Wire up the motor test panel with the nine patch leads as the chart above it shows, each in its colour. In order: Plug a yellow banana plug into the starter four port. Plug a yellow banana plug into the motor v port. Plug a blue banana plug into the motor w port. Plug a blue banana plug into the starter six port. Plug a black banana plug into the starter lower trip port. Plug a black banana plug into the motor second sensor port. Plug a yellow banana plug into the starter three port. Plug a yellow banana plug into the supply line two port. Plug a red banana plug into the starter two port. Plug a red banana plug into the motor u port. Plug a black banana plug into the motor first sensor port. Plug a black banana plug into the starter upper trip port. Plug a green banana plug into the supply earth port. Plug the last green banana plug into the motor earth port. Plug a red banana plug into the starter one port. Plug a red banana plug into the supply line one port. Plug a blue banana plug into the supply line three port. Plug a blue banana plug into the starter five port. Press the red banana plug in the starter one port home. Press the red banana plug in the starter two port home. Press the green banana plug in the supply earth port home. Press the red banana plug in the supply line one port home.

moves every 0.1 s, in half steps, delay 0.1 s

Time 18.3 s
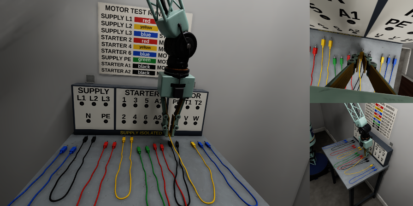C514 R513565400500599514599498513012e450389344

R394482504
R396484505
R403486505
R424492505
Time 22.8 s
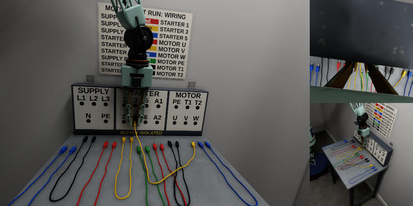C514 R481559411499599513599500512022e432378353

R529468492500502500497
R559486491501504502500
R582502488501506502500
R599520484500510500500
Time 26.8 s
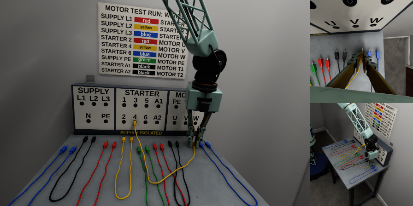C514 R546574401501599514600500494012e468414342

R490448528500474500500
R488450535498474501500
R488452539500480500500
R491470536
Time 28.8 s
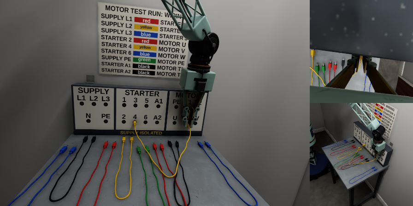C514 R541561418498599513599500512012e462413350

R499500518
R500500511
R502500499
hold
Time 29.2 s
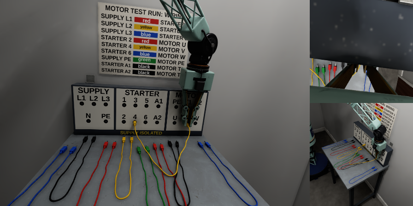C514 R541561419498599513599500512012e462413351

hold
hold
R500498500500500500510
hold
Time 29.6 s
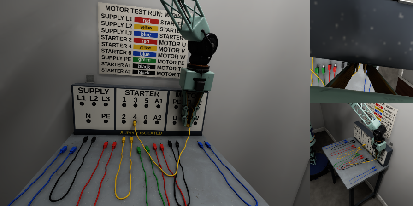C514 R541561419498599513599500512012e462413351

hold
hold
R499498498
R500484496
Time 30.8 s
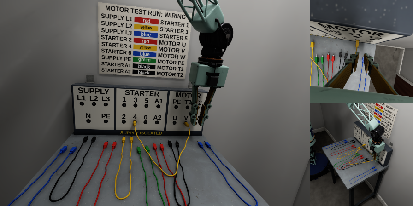C514 R551557405498599514599500513022e468413341

R517570478
R507556491
R505538496
R500520500
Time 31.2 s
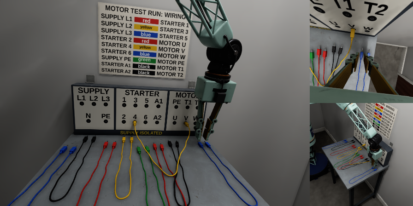C514 R555571401498599514599500513022e472421340

R500512500
R500506500
hold
hold
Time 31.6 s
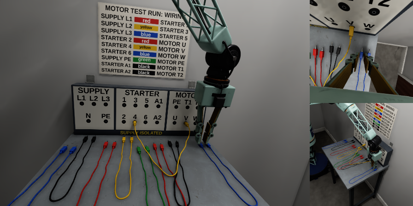C514 R555572401498599514599500513022e472421341

hold
R499508498
R501516497
R501522497
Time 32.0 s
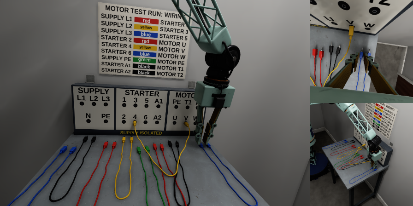C514 R555574401498599514599500513022e473422341

R502520499
R500514500
R500510500
hold
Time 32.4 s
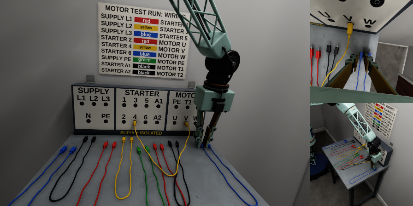C514 R555577401498599514599500513022e473424341

R499502498500500500478
hold
hold
hold
hold
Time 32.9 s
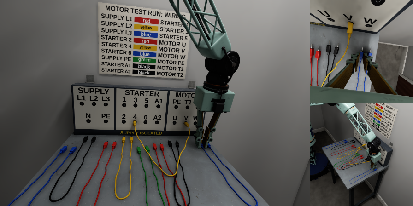C514 R555577400498599514599500513013e473424341

hold
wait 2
R500486504
R500468511
R499446524
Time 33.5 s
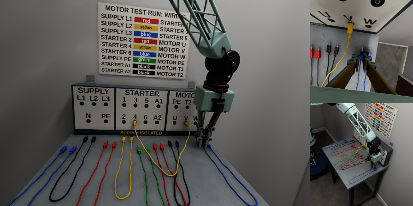C514 R555574401498599514599500513012e473423341

R500438537
R500444543
R499458541
R498476533
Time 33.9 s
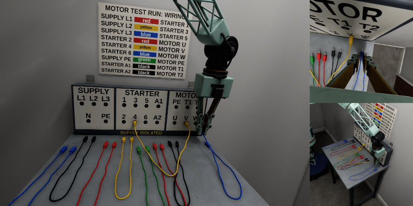C514 R555563409498599513599500513012e469420344

R497486525
R498494516502502499500
R500498511
R500500506
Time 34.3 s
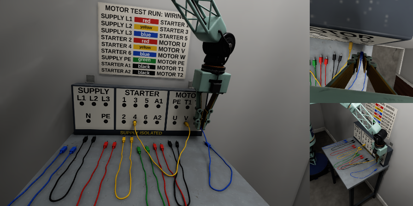C514 R555561413499599514599500512012e469420346

hold
hold
hold
R499498507
R498498512501500502500
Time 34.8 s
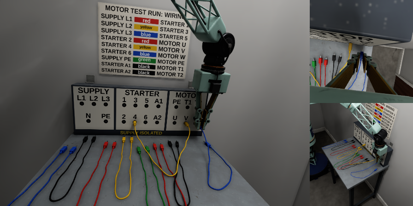C514 R555561414499599514599500512012e468420346

R498500516
R499502518
R497500519
R497498519
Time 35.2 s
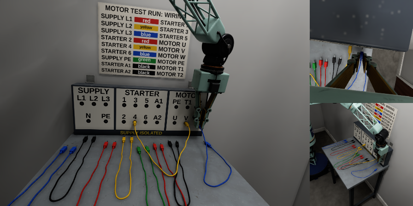C514 R554561417498599514599501512012e468423348

R497500519
R497500520
R499500518502500499500
R500500515
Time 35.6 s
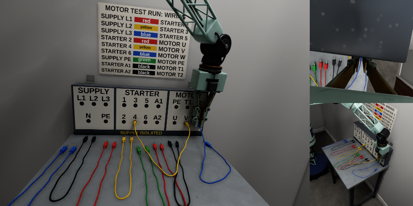C514 R554561419498599513599501512012e468424350

R501500508
R502500499
R500500496
hold
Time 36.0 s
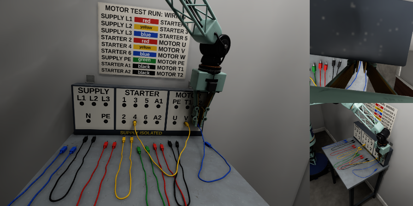C514 R554561420498599515599500512012e468423350

hold
R499498498498500501510
hold
hold
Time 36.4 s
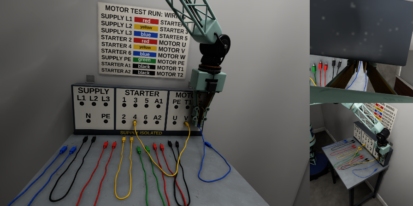C514 R554561420498599514599500512012e468424350

hold
hold
hold
R502498499
R501482497
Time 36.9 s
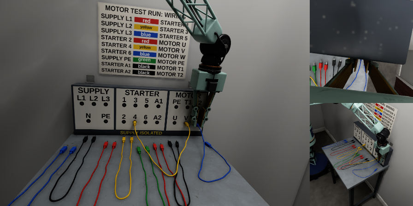C514 R554561420498599514599500512022e468424349

R501466493500498500500
R508460484502494499500
R518470471500490500478
R529488454500480500500
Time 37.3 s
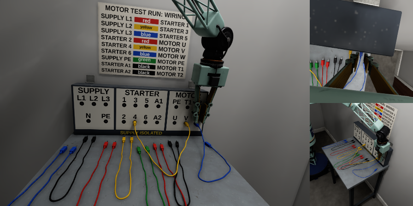C514 R556554416498599514599499515022e468419347

R536504444498470501500
R539524441498470501500
R535544447499478503500
R522562465500488500500
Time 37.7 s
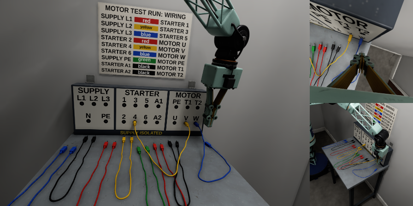C514 R563558405495599513594500534000e474425341

R511572480
R503564497
R500544500499500498521
R500522500
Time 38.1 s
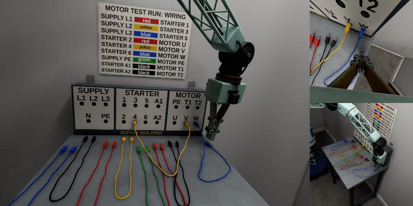C514 R564571403495599513593500536000e477433341

R500512500
R500508500
hold
hold
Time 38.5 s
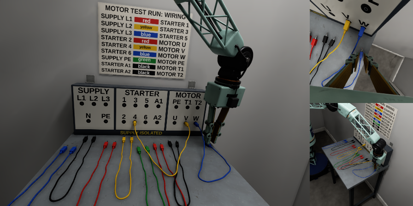C514 R564572403495599513593500536021e477434341

hold
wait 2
R500508500
R500516500
R498522501
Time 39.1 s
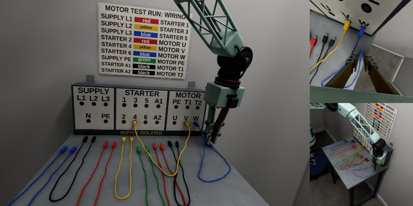C514 R564574403495599513593500536021e477435341

R498520501
R500514500
R502510499
hold
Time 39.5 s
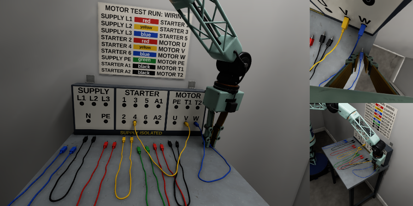C514 R564577403495599513593500536021e478437341

R500502500
R500502500500500500490
R500502500500500500490
R500502500500500500490
hold
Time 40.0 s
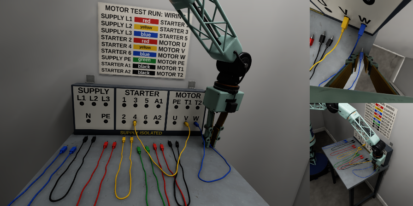C514 R564577403495599513593500536013e478437341

R500500500500500500487
hold
hold
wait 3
R500480500
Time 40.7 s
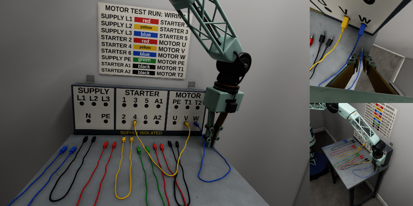C514 R564577403495599513593500536012e478437341

R500454500
R500422500
R498410501
R496418500501502502500
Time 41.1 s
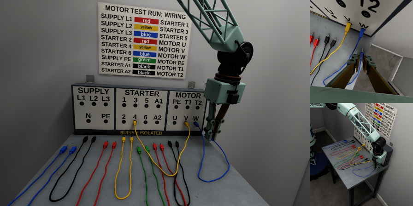C514 R564564403496599513593499536012e475427340

R487434501499504503500
R461460499499506503500
R429476501499508503500
R403490500500512500500
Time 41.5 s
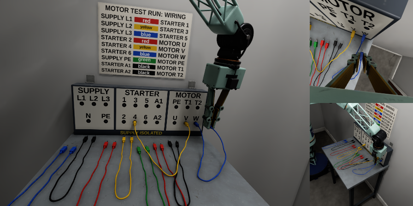C514 R557554403496599514595500532012e470415339

R390500499498514501500
R383508498497514503500
R383512500497514503500
R386516501498514505500
